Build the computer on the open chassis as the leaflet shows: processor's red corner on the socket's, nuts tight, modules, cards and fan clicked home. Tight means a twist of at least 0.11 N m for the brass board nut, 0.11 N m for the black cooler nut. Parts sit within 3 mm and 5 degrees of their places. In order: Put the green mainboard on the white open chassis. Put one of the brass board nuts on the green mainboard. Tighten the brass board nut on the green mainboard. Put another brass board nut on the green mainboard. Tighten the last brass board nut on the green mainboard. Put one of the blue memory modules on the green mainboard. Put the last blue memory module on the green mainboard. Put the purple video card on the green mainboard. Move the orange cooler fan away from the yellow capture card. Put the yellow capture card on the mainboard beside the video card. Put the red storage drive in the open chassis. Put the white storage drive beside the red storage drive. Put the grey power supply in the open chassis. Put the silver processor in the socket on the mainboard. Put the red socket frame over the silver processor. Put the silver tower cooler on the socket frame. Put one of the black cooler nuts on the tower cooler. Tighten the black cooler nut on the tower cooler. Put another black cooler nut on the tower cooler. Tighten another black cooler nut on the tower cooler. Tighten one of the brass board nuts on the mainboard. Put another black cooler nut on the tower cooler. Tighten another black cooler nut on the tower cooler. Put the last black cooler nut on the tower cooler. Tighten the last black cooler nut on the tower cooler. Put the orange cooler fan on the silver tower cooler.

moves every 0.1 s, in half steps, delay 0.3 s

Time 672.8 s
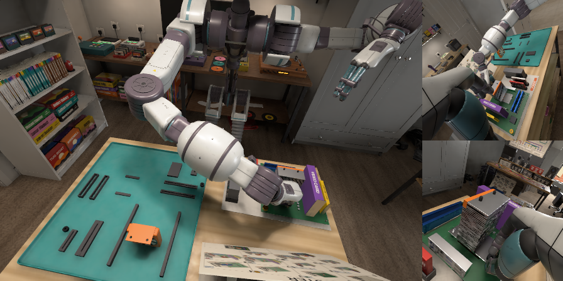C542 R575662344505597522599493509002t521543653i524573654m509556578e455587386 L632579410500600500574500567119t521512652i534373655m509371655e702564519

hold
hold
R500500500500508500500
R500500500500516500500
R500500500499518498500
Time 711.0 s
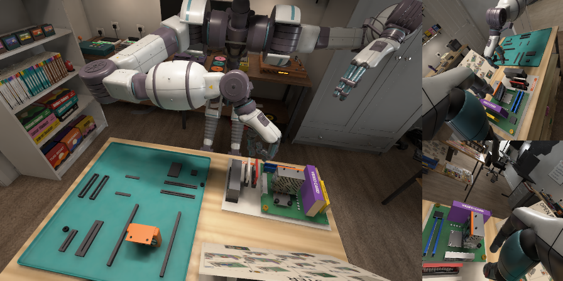C542 R548621362501600498580498441011t521536653i523580655m508554593e415583404 L632579410500600500574501567119t521512652i534373655m509371655e702564519

R393500469501512502500e438488557
R393500469500512503500e444488557
R395500468500512503500e448488556
R395500468500514503500e452488555
R393502469500514503500e457490554
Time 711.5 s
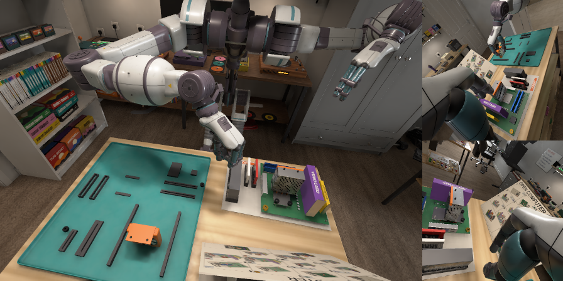C542 R519622353500600498573499432011t521536653i523580655m508554593e396581419 L632579410500600500574500567119t521512652i534373655m509371655e702564519

R393500469500512503500e460488555
R393500469500512503500e464488551
R393498469498512501500e467490551
R393500469498512501500e472492547
R395498468498514501500e475490542
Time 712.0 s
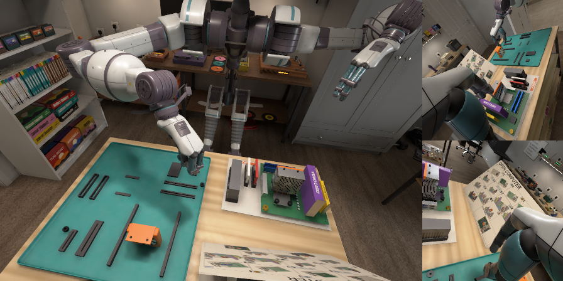C542 R490622345497600498565500424011t521536653i523580655m508554593e384578434 L632579410500600500574500567119t521512652i534373655m509371655e702564519

R396502469500514503500e478490536
R393502469500512503500e481492534
R393498469498512501500e484492531
R393500469498512501500e486494530
R393500469500512503500e489494525
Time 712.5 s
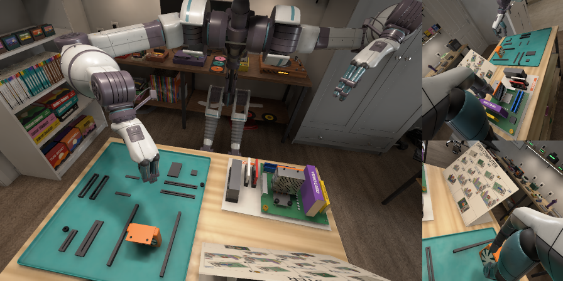C542 R462622336496600498555500417011t521536653i523580655m508554593e376576447 L632579411500600500574500567119t521512652i534373655m509371655e702564519

R395500468500514503500e491494518
R395500468498514501500e493496516
R393502469497512503500e495498512
R393502469497512503500e496496508
R396518472500512503500
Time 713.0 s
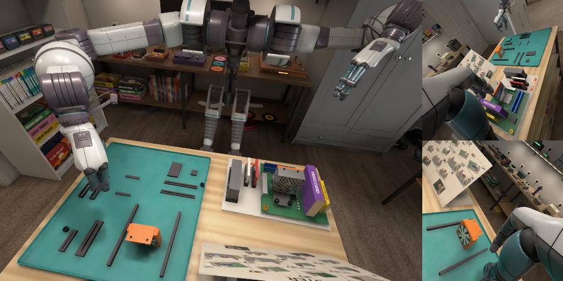C542 R433622328495600498545500411011t521536653i523580655m508554593e373574454 L632579411500600500574500567119t521512652i534373655m509371655e702564519

R400530471498512504500
R410550474497512503500
R423570476498510501500
R438586482498508501500e506524492
R458600488e506524495
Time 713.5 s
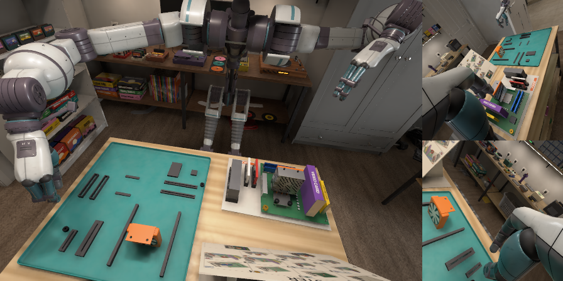C542 R404625320493600497535500406011t521536653i523580655m508554593e372574455 L632579411500600500574500567119t521512652i534373655m509371655e702564519

R476600494e508530494
R490590498500502503500
R499570498
R500548500
R501528502
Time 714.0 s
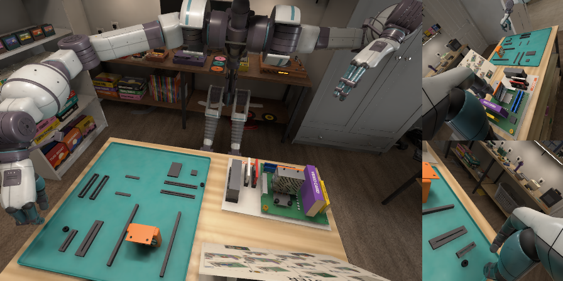C542 R389648315493600497530500405011t521536653i523580655m508554593e374581453 L632579410500600500574500567119t521512652i534373655m509371655e702564519

hold
hold
R500500500
hold
R506508501
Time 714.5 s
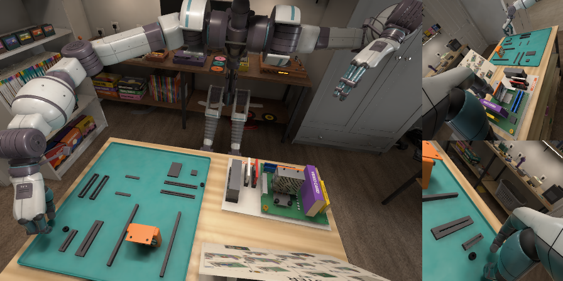C542 R389659315492600497529500404011t521536653i523580655m508554593e375586452 L632579410500600500574500567119t521512652i534373655m509371655e702564519

R517518502
R525532502
R530542501
R524542501
R513534500
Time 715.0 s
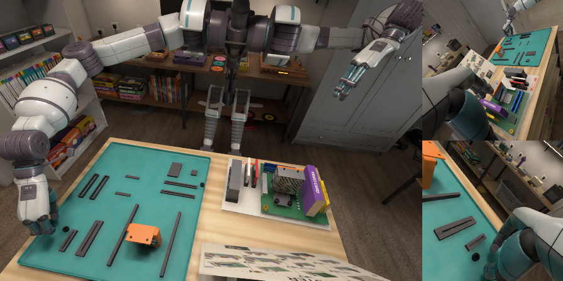C542 R391662316492600497529500404011t521536653i523580655m508554593e376586452 L632579411500600500574500567119t521512652i534373655m509371655e702564519

R503520500497500500500
R500508500
hold
hold
hold
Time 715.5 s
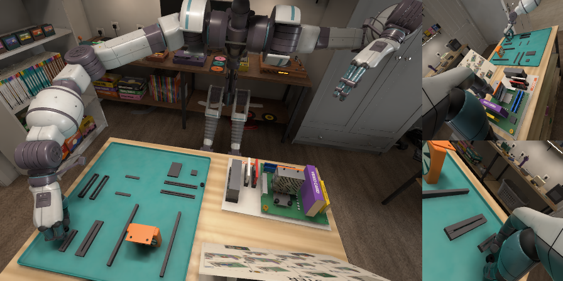C542 R395670316492600497529499404011t521536653i523580655m508554593e377590451 L632579410500600500574500567119t521512652i534373655m509371655e702564519

R498502501t500505500i500498500
Rt500506500i500496500
Rt500506500
Rt500506499i501496500
Rt500506499i500496500
Rt500506499i500496500
Rt500502500i500499500
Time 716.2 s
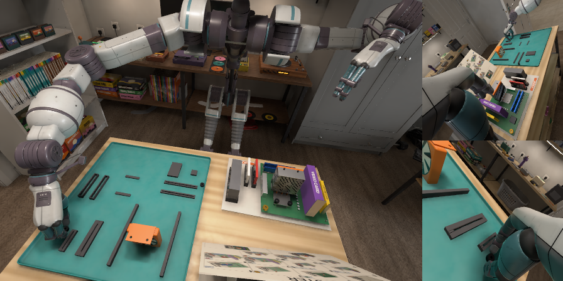C542 R395670316492600496529499404006t521539654i523577655m508554593e377590452 L632579411500600500574500567119t521512652i534373655m509371655e702564519

Rt501505498i501496498m500500497
Rm500499496
Rt501507498i501494498
R500494500i500495499m500500496
R500482500m500500496
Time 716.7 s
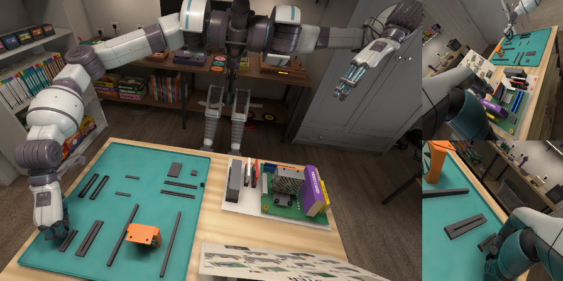C542 R395670316492600496529499404003t521542653i524575655m508554592e377590452 L632579411500600500574500567119t521512652i534373655m509371655e702564519

R500474500m500500496e494482502
R500476500m500500496
R502482499
hold
R500498500m500501498
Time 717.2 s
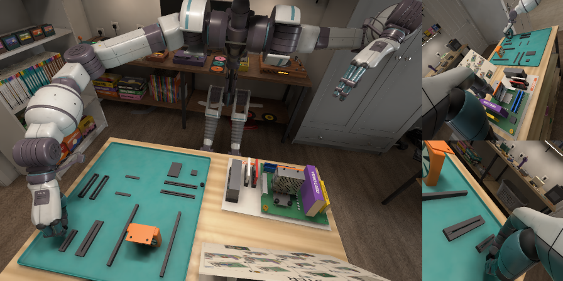C542 R395667316492600496529499404001t521543653i524575655m508554586e376589452 L632579410500600500574500567119t521512652i534373655m509371655e702564519

hold
hold
hold
Re498480494
Re495462491
R499498498e497462490
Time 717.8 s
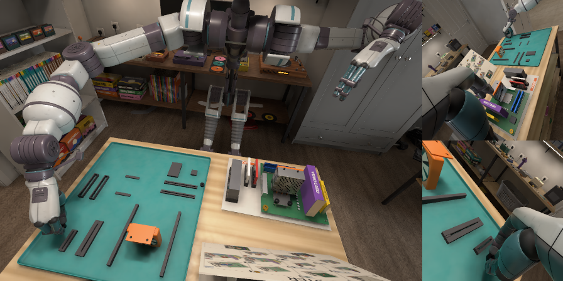C542 R395665316492600496529499404002t521543653i524575655m508555582e376588452 L632579410500600500574500567119t521512652i534373655m509371655e702564519

Re498468488
Re498468491
Re498468491
Re499466490
Re501466489
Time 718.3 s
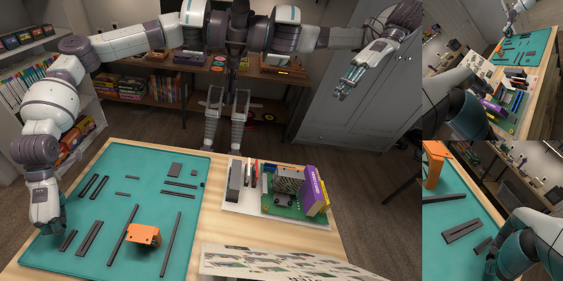C542 R395665316492600496529499404002t521543653i524575655m508555582e375580450 L632579410500600500574500567119t521512652i534373655m509371655e702564519

R502498499502500499500e502472490
Re502486493
R500500500
hold
hold
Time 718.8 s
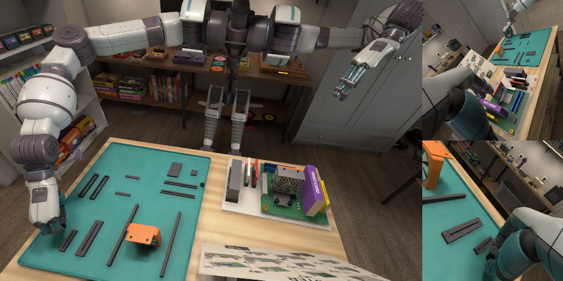C542 R395665316492600496529499404002t521543653i524575655m508555582e375572448 L632579411500600500574500567119t521512652i534373655m509371655e702564519

Rt502505499
R500498500
R500482500
R501460502
R503428500
R504406502e490464516
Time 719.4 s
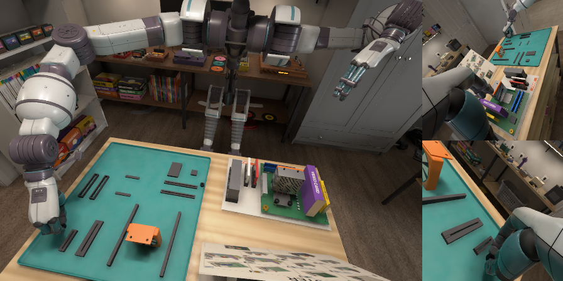C542 R395664316492600497529499404002t521542653i524575655m508555582e375571447 L632579410500600500574500567119t521512652i534373655m509371655e702564519

R513392503500496500500e492458515
R526394507500494500500e491462518
R544402512500490500500e493466514
R562416518502486499500
R580430521502482499500
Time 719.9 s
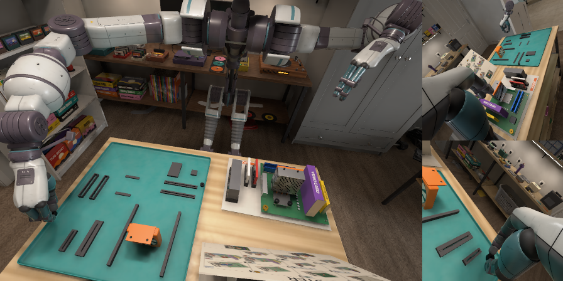C542 R397642316492600496531499405002t521542653i524574655m508555582e373564451 L632579411500600500574500567119t521512652i534373655m509371655e702564519

R594454525502478499500
R604472528502476499500e504488492
R607486528502476499500e505490488
R608498530502476499500e507496484
R609502531500476497500e507500484
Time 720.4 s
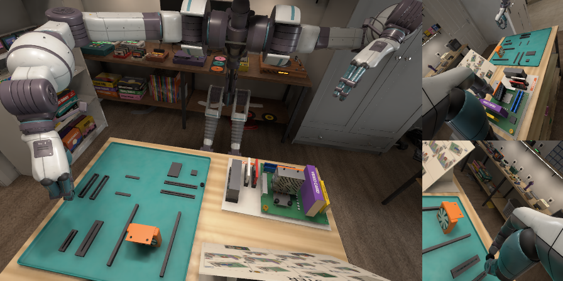C542 R417623322493600495545498411002t521542653i524574655m508555582e372558454 L632579411500600500574500567119t521512652i534373655m509371655e702564519

R608500530500476497500e509500480
R608500530500474497500e512500474
R608502530502474499500e514500470
R608500530500476500500e517500465
R609504531500476500500e519502463
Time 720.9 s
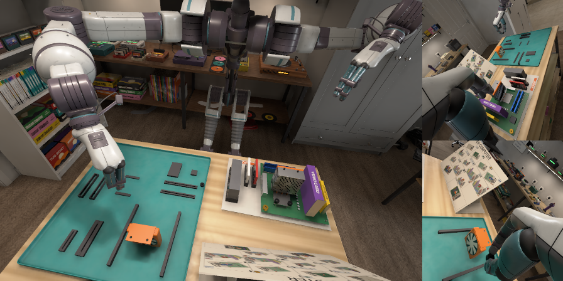C542 R446622330495600493564498423002t521542653i524574655m508555582e373556450 L632579411500600500574500567119t521512652i534373655m509371655e702564519

R608498530500476497500e522498461
R608500530500476497500e527498454
R607504531499476498500e528502453
R608502530499476498500e533502449
R608498530499474498500e537498448
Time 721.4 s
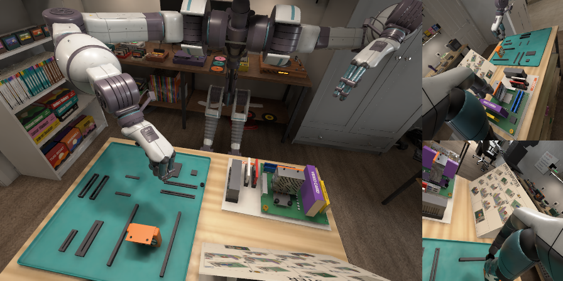C542 R479623339497600492581498441002t521542653i524574655m508555582e380556438 L632579411500600500574500567119t521512652i534373655m509371655e702564519

R609500531500474500500e542500444
R608500530500476500500e545500442
R607504531500476500500e548502442
R607500531497476500500e553500442
R608498530497476500500e558500441
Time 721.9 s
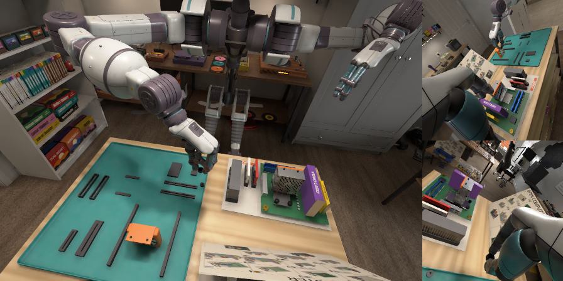C542 R505623346499600491591498460002t521542653i524574655m508555582e388555426 L632579411500600500574500567119t521512652i534373655m509371655e702563519

R608502532499476498500e561504442
R608500530499476498500e568502441
R608498530497476500500e572502443
R607500531498476501500e576504444
R607500531498476501500e584504445
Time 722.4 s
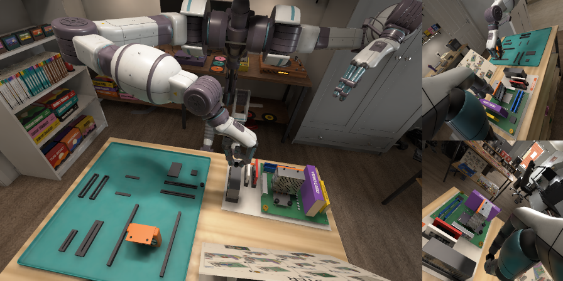C542 R534623355501599489598497481002t521542653i524574655m508555582e403555410 L632579411500600500574500567119t521512652i534373655m509371655e702564519

R608502530497476500500e585504449
R608506530497476500500e588508452
R605516529497476500500e591514456
R601530530497476500500e590524461
R590548526497480500500e584534469
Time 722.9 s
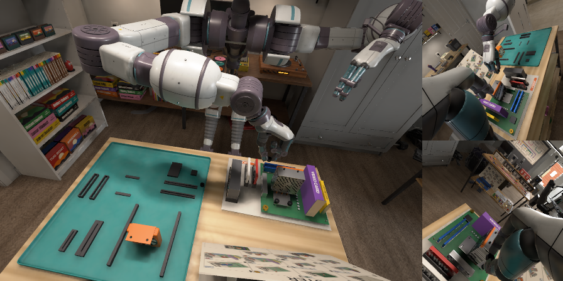C542 R564623363502599487600499504002t521542653i524574655m508555582e425556395 L632579410500600500574500567119t521512652i534373655m509371655e702564519

R575564521497484500500e574542477
R553582516499488498500e555552485
R530590508499492498500e533554493
R513588503
R501578502
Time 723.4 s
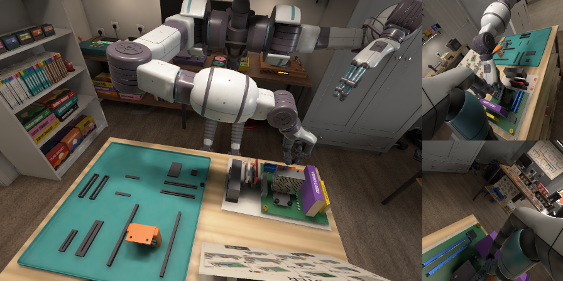C542 R588635370504599486597500523002t521542653i524574655m508555582e449563385 L632579411500600500574500567119t521512652i534373655m509371655e702564519

R497558500
R498538501
R500518500
hold
hold
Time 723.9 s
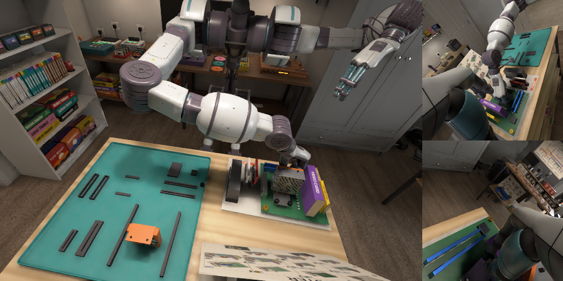C542 R591655370505599486597499525002t521542653i524574655m508555582e455576384 L632579410500600500574500567119t521512652i534373655m509371655e702564519

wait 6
R500502500
R499506498e504496499
R500510497
R502512499
R500514500
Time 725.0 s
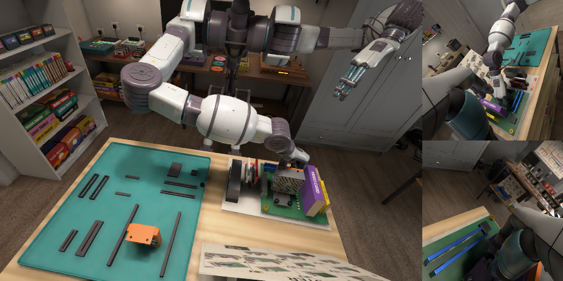C542 R591657370505599486597499525002t521542653i524574655m508555582e455578385 L632579411500600500574500567119t521512652i534373655m509371655e702564519

R500510500
R500510500
R500508500
hold
hold
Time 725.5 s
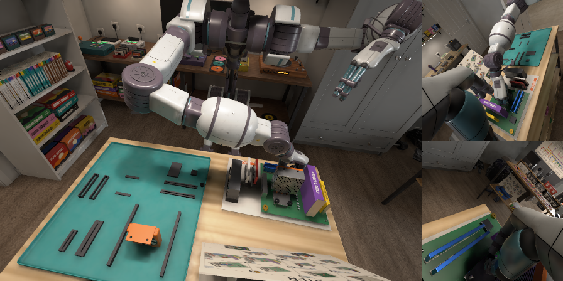C542 R591660370505599486597499525002t521542653i524574655m508555582e455579385 L632579410500600500574500567119t521512652i534373655m509371655e702564519

Rt500503499i500496499
Rt500501500i500499500
Rt500499500i500501500
hold
Rt501499500i500501500
Rt501499500i500501500
Rt500497500i499503500
Rt500497500i499503500
Rt500497500m500500502
Ri500501500
R498494501m500500503
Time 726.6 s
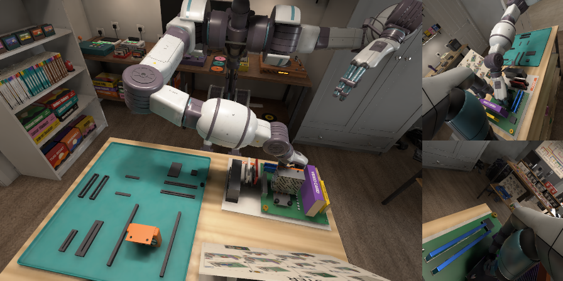C542 R591661370505599486597499525005t522540653i524577655m508555582e455579385 L632579410500600500574500567119t521512652i534373655m509371655e702564519

R497480505500502500500m500498506
R495472507500508500500
R494478508502518499500m500499505
R493486511503526497500m500500503
R492492512503528497500m500500503e484488503
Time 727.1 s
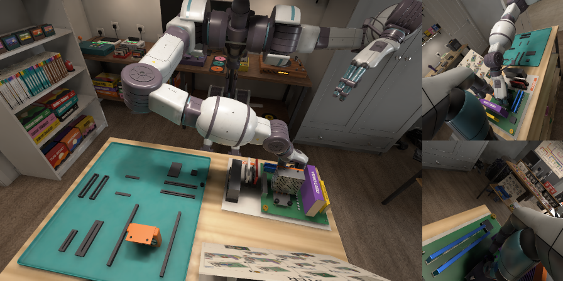C542 R590658371504599486597499524009t521537653i523579655m509554587e455578385 L632579410500600500574500567119t521512652i534373655m509371655e702564519

R492494512502528499500m500501502
R493494511502528499500m500501502
R493494511502528499500
R493494511500528497500
R492494512500528497500
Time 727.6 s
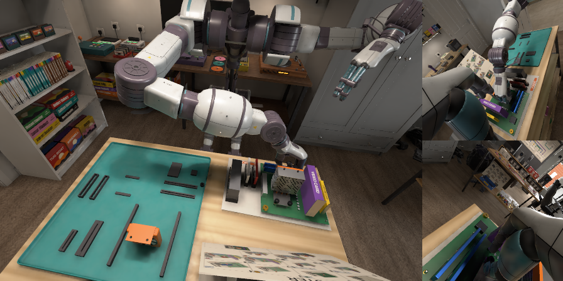C542 R588655373502599487600498500008t521537653i523579655m509553592e451575385 L632579410500600500574500567119t521512652i534373655m509371655e702564519

R493494511502528499500e491526508
R493494511502528499500e495524507
R495494509502526499500e497524505
R495496509502522499500e498522504
R497498505500516500500e501514502
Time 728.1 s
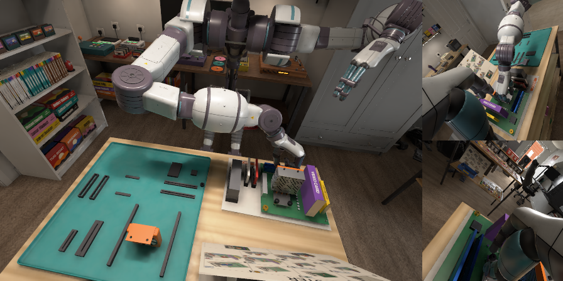C542 R586653376501599488596496473009t521537653i523579655m509554593e447581388 L632579411500600500574500567119t521512652i534373655m509371655e702564519

R498498504498510501500
hold
hold
R501500502502506499500t500499500i500501500
R503500503503512497500t500495500i499504500
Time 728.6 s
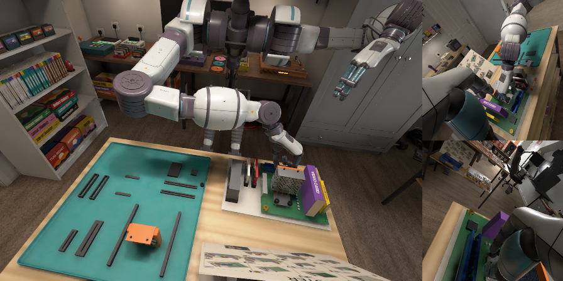C542 R585652378499599488591496458009t521537653i523579655m509554593e447586388 L632579410500600500574500567119t521512652i534373655m509371655e702564519

R505500506503518497500t500492500i499508500
R505500506502524496500t500489500i499510500
R505500509505528496500t500488500i499511500
R506500510505528496500t500488500i499511500
R508500509503528497500t500488500i499511500e521522500
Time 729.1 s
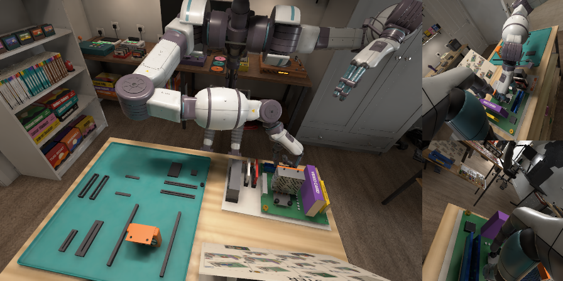C542 R586652379500600491586495449017t521532653i523584655m509554593e447589389 L632579410500600500574500567119t521512652i534373655m509371655e702564519

R508502509503528497500t500488500i499511500e524520501
R506500508504528499500t500488500i500512500e524520501
R505502509506528498500t500489500i500512500e525524502
R508500509506526498500t500490500i500510500
R508500509504526499500
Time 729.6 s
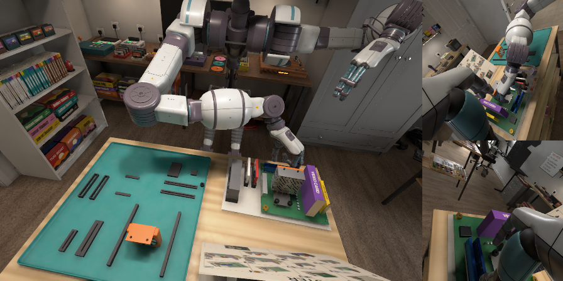C542 R588652382502600495569495428043t521514653i521602655m509554593e452597390 L632579410500600500574500567119t521512652i534373655m509371655e702564519

R506500508504528499500t500497500
R508500509504528499500
R508500509504528499500
R506502508506528501500e536514499
R506502508506528501500
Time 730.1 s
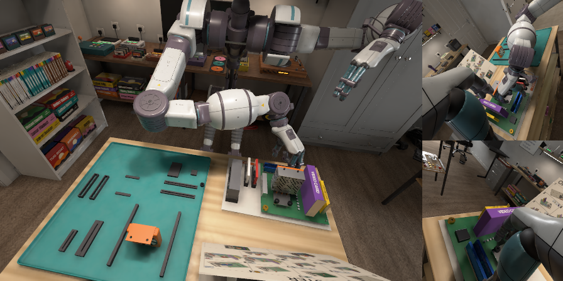C542 R590652384504600500545498411060t521503653i521613655m509554593e460605391 L632579410500600500574500567119t521512652i534373655m509371655e702564519

R506504508504526502500
R505518509504522502500
R504532505503518500500
R503536503
R502528499e503508503
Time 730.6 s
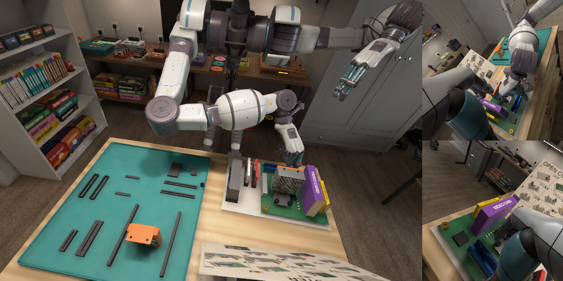C542 R591653386504600504524503403060t521503653i521613655m509554593e467609391 L632579410500600500574500567119t521512652i534373655m509371655e702564519

R501516486e500496500
R504506476e499494498
R498500476e493494498
R489500478
R485498482i499502499
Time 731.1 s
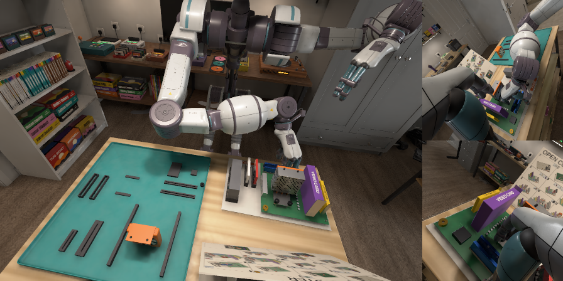C542 R592660385504600504519504402060t521503653i522611655m509554593e470613393 L632579411500600500574500567119t521512652i534373655m509371655e702564519

R481500487
R476500494i496503498
R476500499
R480500507i496495500
R484500516i497493501
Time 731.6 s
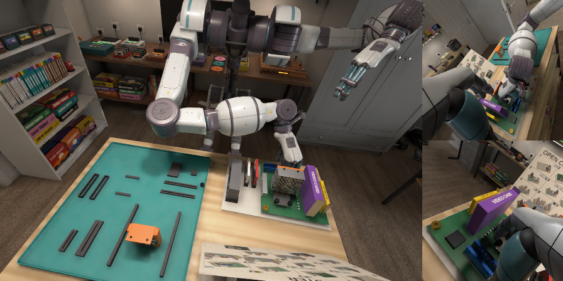C542 R590660381505600504520503402062t521503653i524617654m509554593e467612393 L633579411500600500574500567119t521512652i534373655m509371655e702564519

R490500522i499492502
R495500528i501491502e500500500
R507500530i502490502
R520500527i502491501
R529500513i502497500
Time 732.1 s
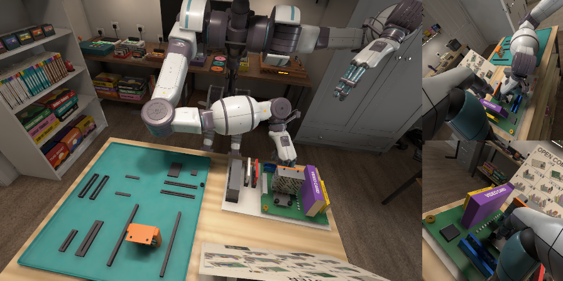C542 R585660383505600504518503402063t521503653i519618653m509554593e463613394 L632579410500600500574500567119t521512652i534373655m509371655e702564519

R531500497i501502500
R521500482i501505500
R509500474
R498500476e496490495
R490500479e489488496
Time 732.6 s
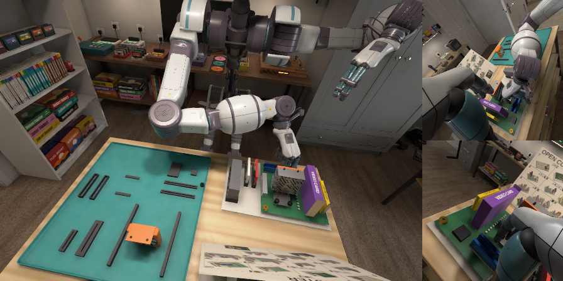C542 R591660387504600504518503402059t521503653i521610655m509554593e469614394 L632579411500600500574500567119t521512652i534373655m509371655e702564519

R483500483i498503499
R481500487i497504499
R478500492i496504499
R475500498
R477500506i495497500
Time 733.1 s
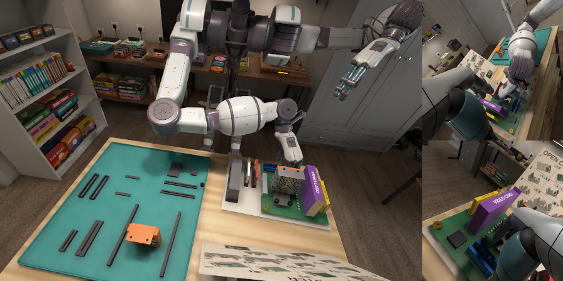C542 R591660382505600505520504402060t521503653i525612655m509554593e468612393 L633579411500600500574500567119t521512652i534373655m509371655e702564519

R483500514i497494500
R488500523i498492501
R495502528i501491501
R506502529i501490501
R519502526i502491501
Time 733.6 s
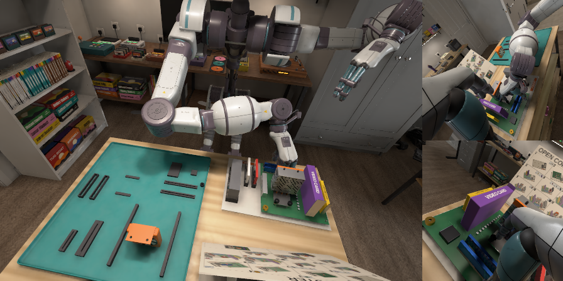C542 R586660382505600504519503402063t521503653i518619653m509554593e463612394 L632579410500600500574500567119t521512652i534373655m509371655e702564519

R529500513e532498494
R531500500i501502501e533494493
R520500496i501504500
Ri501504500
hold
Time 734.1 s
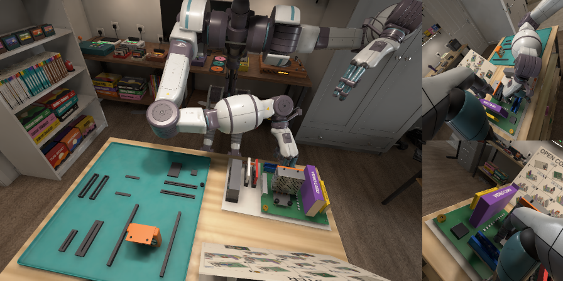C542 R590660387505600504518503402058t521503653i520609655m509554593e467614394 L632579411500600500574500567119t521512652i534373655m509371655e702564519

hold
R503500487
R505500475
R498500473
R489500478500502500500
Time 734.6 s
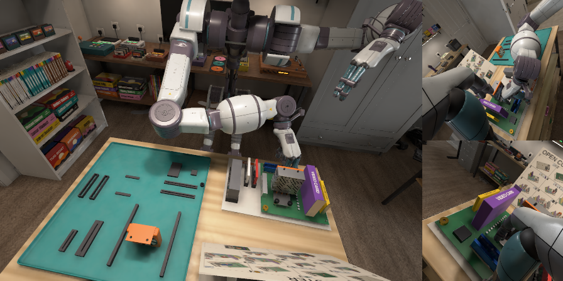C542 R591660386505600504518503402060t521503653i522613655m509554593e469613393 L632579411500600500574500567119t521512652i534373655m509371655e702564519

R483500483i498504499
R478500487
R475500492i496505499
R475502498e482494500
R480504507i496496500
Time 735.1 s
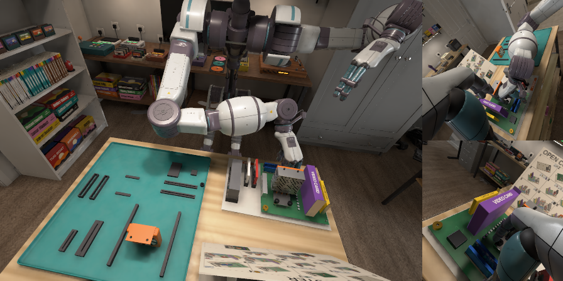C542 R591660382505600505519504402060t521503653i525612655m509554593e468613393 L633579411500600500574500567119t521512652i534373655m509371655e702564519

R484502516i497493501
R490500522i498492501
R495500525i501492501
R507502528i501492501
R519502526i501494501
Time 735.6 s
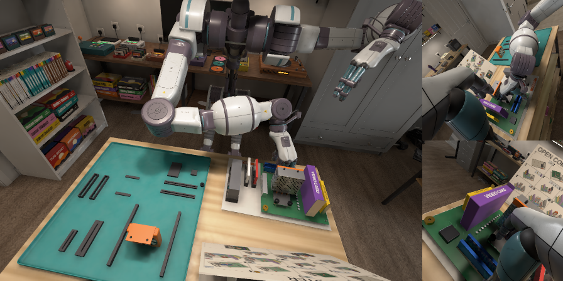C542 R586660382505600504518503402063t521503653i519618654m509554593e463612394 L632579410500600500574500567119t521512652i534373655m509371655e702564519

R527500511i502500500
R531500497i502503500e530494493
R521500482
R509500474
R497500474
